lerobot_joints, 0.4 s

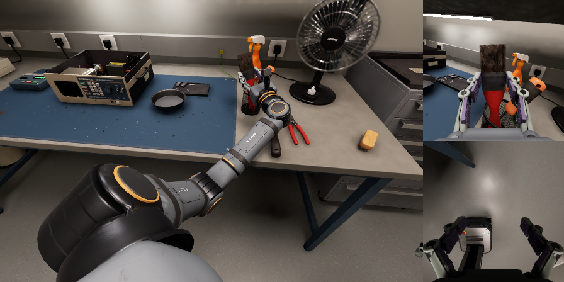R joints 50 0 53 0 -102 0, 641 -216 765, 0 0 -100, 0 -100 0, 106. L joints 32 14 82 -74 -65 -102, 643 514 1027, 38 92 12, 90 -39 20, 50. Torso joints 604. Camera 107 65 1342, 45 56 -69, 78 -62 0
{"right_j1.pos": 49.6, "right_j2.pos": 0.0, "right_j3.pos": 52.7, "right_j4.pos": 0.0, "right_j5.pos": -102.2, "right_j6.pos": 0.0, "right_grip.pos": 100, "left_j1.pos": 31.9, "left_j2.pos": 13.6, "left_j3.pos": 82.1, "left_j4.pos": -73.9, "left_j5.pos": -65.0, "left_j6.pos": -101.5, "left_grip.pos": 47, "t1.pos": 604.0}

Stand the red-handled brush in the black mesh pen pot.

{"right_j1.pos": 49.6, "right_j2.pos": 0.0, "right_j3.pos": 52.7, "right_j4.pos": 0.0, "right_j5.pos": -102.2, "right_j6.pos": 0.0, "right_grip.pos": 100, "left_j1.pos": 31.1, "left_j2.pos": 13.1, "left_j3.pos": 81.1, "left_j4.pos": -75.2, "left_j5.pos": -64.8, "left_j6.pos": -99.6, "left_grip.pos": 66, "t1.pos": 604.0}
